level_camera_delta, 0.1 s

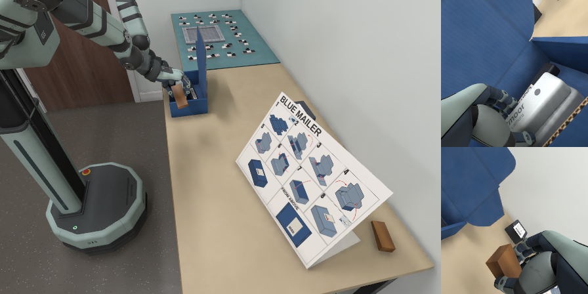R -141 519 779, 18 98 6, 92 -19 33, 30, tips 13 17 104, 17 60 105, 4 59 105, -11 59 103. L -175 677 1034, 14 99 2, -97 14 -18, 33, tips 12 -15 105, 18 -61 106, 4 -61 105, -10 -61 102. Base. Camera 1511, 1 71 70, 100 -1 0

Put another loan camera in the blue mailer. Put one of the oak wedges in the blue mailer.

R500500500500500500485t501537484i500478492m501488496r501495499 L500500501500500500501t500500499i500499500m500500500r500499500 B500500500
